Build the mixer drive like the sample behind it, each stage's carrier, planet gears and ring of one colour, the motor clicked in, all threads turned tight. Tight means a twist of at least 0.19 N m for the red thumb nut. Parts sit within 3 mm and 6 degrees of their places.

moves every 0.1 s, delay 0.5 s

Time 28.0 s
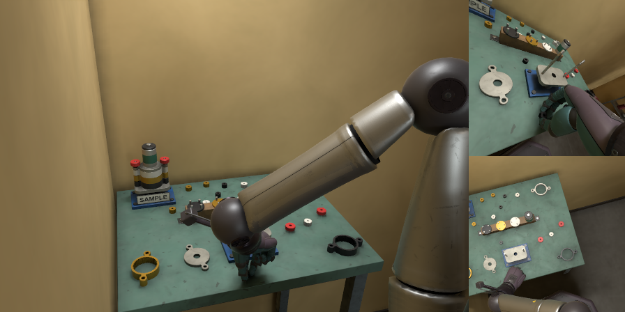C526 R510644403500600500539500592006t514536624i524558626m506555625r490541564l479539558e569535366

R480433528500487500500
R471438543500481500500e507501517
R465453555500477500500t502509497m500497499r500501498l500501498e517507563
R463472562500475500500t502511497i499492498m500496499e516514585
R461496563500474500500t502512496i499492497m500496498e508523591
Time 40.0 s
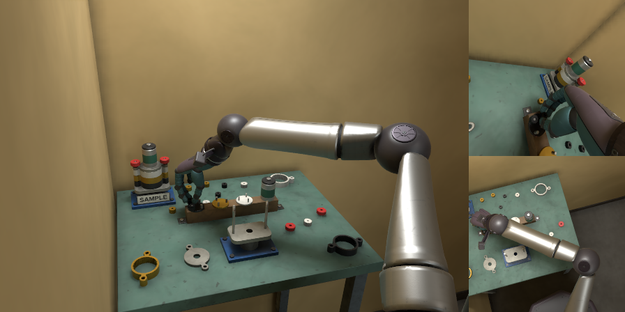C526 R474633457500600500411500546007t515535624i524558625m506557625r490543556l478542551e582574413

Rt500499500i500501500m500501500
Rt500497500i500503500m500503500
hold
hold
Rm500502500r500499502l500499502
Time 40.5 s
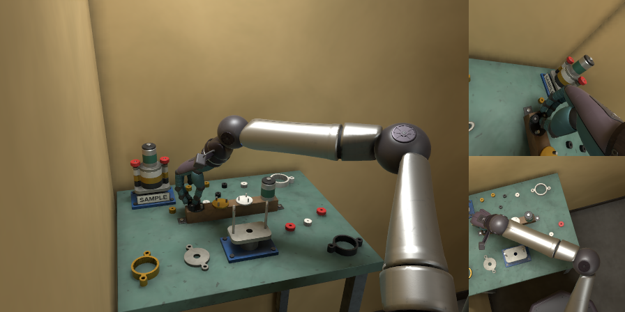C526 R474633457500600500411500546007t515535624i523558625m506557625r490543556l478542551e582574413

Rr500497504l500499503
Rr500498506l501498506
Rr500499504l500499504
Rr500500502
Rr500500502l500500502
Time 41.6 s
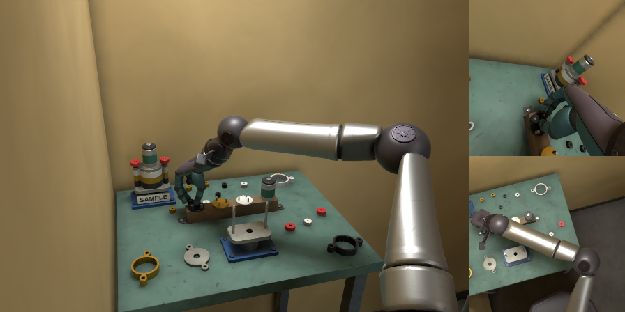C526 R474633457500600500411500546014t515532624i523561625m506562625r490540563l478540557e582574413

R525492535500524500500
R534506550500534500500e496487492
R539521558500539500500e491492496
R536529553500536500500e488498501
R528528540501527500500
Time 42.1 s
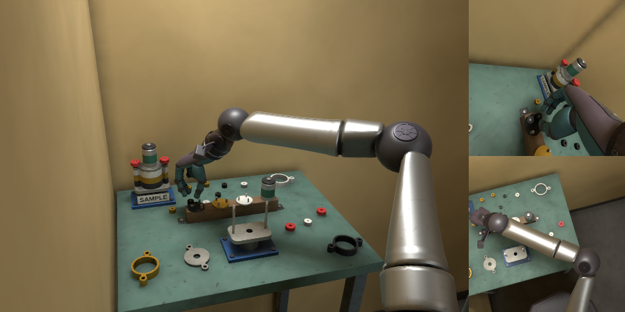C526 R476627459500600500414500551016t514531624i523562625m506562625r490540566l479540559e582572411

R517519524501517500500
R509511511
hold
R501501500501501500500
hold
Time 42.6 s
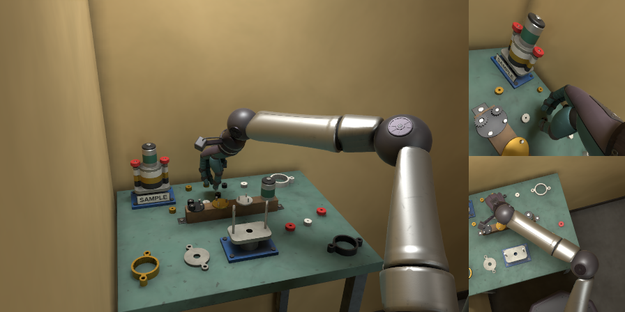C526 R489635481500600499448501585016t514531624i523562625m506562625r490540566l478539559e579569410

hold
hold
hold
R501504499t501502500m500499500
R501510499t501507499i500498500m500497499r500500498l501501499
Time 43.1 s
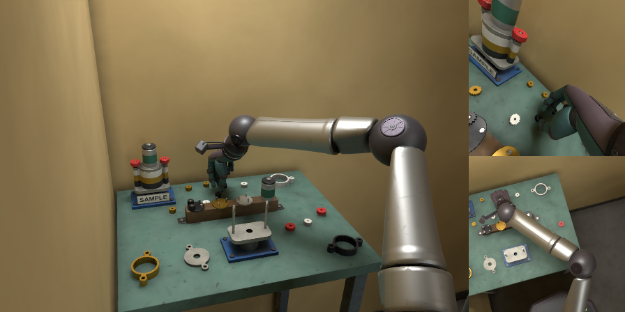C526 R491638484500600500454500589016t514531624i523562625m506562625r490540566l478539559e577569410

R501515499t501502500i501500500m500499500r500499500l501500500
R500516499t500498500r500500501
R500511499m500501501r500500501
hold
R501501499i499500500
hold
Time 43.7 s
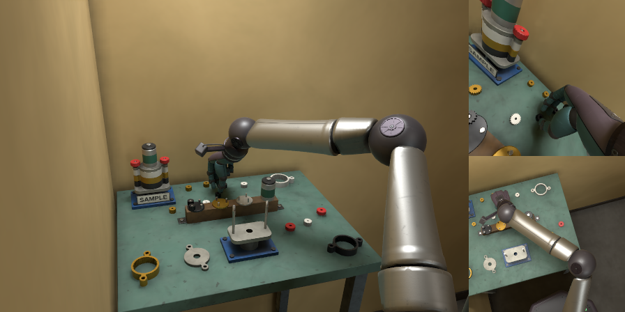C526 R491640484500600500454500589010t515536624i524561625m506561625r490540565l479539559e577569410

hold
hold
Rt500504501i500496501m500494500
hold
Rt500504500i500495500m500494499
Rt500501499i500493499m500499499
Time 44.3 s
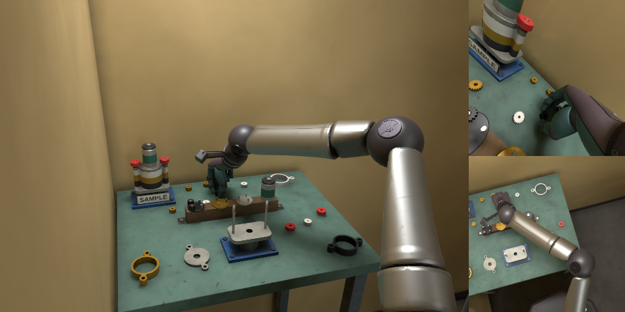C526 R491643484500600500454500589015t515532624i523562625m506562626r490540566l479539559e577570411

Rt500503499i500498499m500498499
Rt501508498i500497499m500497499r500500499
Rt501512497m500495498r500500497l500500498
Ri499496499
R500494499r500500497l501500497
R500484497t501508498i499495498r500500497
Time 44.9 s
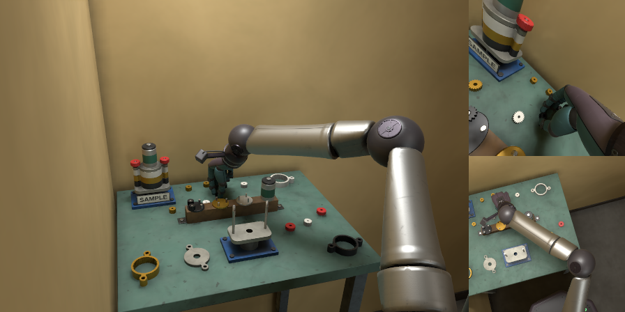C526 R491643484500600500454500589009t515533625i524557626m506557625r490540566l479539559e577570411

R496467486500502500500l501501497e500485489
R489449466500506500500t501509497r500500497e497470477
R481447444500509500500
R476461427500511500500r500501497l500500498
R477483429500511500500t500510497i498495498m500495498l500500498
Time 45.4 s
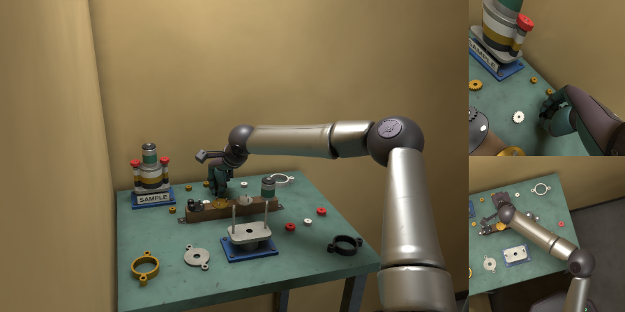C526 R491643484500600500454500589007t515535624i524558626m506557626r490540563l479539557e577569410

R483502444500509500500t501511497i498494498m500494497r500501498e484477477
R490510465499506500500t501512496r500501498l500501498
R496509482499503500500
R499504493i499493498
Rr499501499l500501499
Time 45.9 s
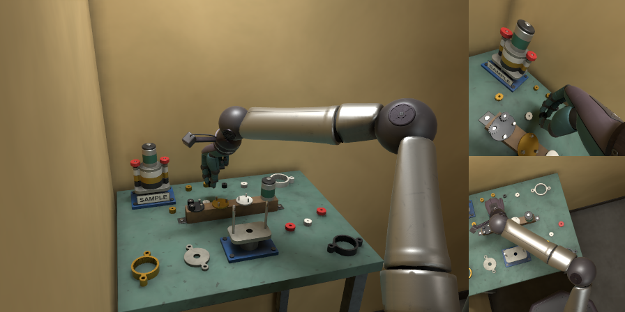C526 R485626465500600500464500593006t516535624i524558625m506556625r490540559l479540553e574553397

hold
hold
hold
hold
hold
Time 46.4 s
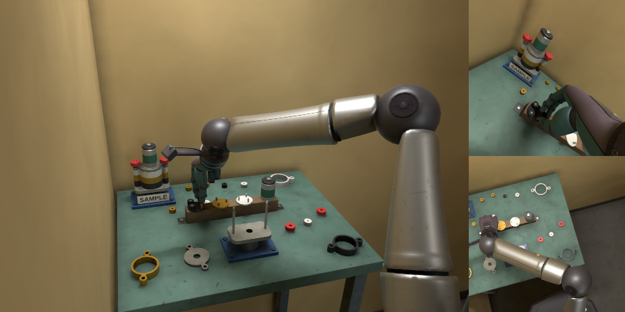C526 R482628453500600500470500595006t516536624i524558626m507556625r490541557l479541551e571551394

hold
R501501499
R501503499
R501505499
R501505499
R501505499
R501505499
R501505499
R501505499
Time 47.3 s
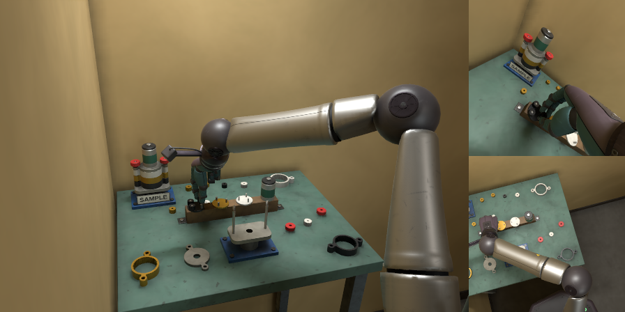C526 R482629453500600500470500595006t516536624i524558626m507556625r490542556l478542551e571551394

R501506499
R501505500
R501504500
hold
hold
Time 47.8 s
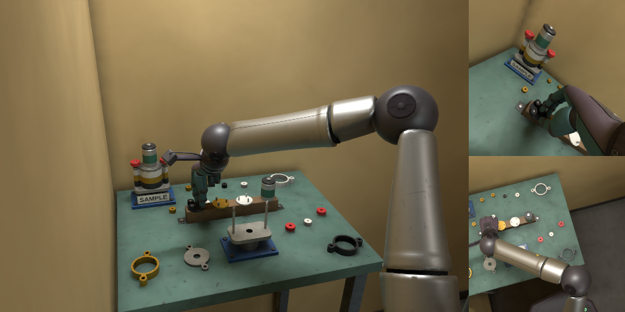C526 R482631453500600500470500595006t516536624i524558626m507556625r490542556l478542551e571551395

hold
Rt500509498i499494498m499496499r500501500
Rt500503499i499498499m500499499
Rt500499500i500501500m500501500r500499500
Rt500497500i500504500m501503500r500499500
